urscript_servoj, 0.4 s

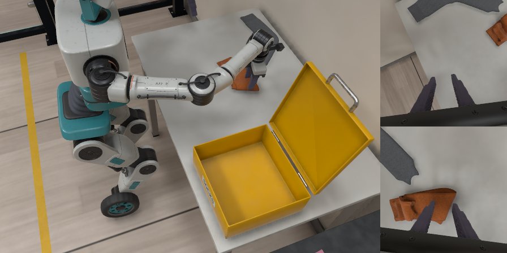R joints 86 20 -78 53 -91 90 -141, 617 -146 45, 2 18 -98, -12 -98 -18, 47. L joints 119 56 -111 104 -80 80 -147, 498 281 124, 20 -4 -98, -21 -98 0, 42. Torso joints 262. Base. Camera 110 -1053 1107, 16 57 -81, 96 -27 0
servoj([1.5067, 0.3574, -1.3685, 0.9243, -1.5900, 1.5644, -2.4548]) # right
rq_move(162) # right
servoj([2.0806, 0.9789, -1.9397, 1.8074, -1.4018, 1.3921, -2.5646]) # left
rq_move(171) # left
set_torso([0.262])
set_base([0.000, 0.000, 0.0000])

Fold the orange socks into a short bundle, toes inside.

servoj([1.4586, 0.3775, -1.3811, 0.9661, -1.6062, 1.5187, -2.4405]) # right
